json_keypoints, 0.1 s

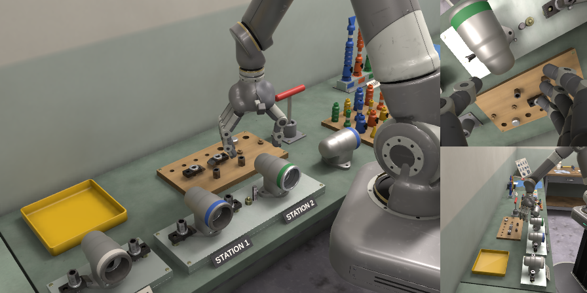R 462 -216 960, 1 0 -100, 83 56 1, 95, tips 0 -64 176, 30 55 178, 0 54 178, -30 55 178. Camera 28 748 1567, 42 -76 -50, -89 -46 -5
{"arm": {"points": [461.3, -215.6, 1080.3, 414.6, -248.3, 960.0, 509.8, -183.5, 960.6], "thumb": [0.0, -64.2, 175.7], "index": [30.3, 54.7, 178.1], "middle": [0.0, 54.2, 178.0], "ring": [-30.3, 55.1, 178.0]}}

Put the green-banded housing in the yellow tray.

{"arm": {"points": [425.1, -204.0, 1086.2, 392.1, -243.5, 966.2, 458.0, -164.2, 966.3], "thumb": [0.0, -53.2, 175.7], "index": [30.3, 52.1, 178.0], "middle": [0.0, 51.7, 178.0], "ring": [-30.3, 51.2, 178.0]}}
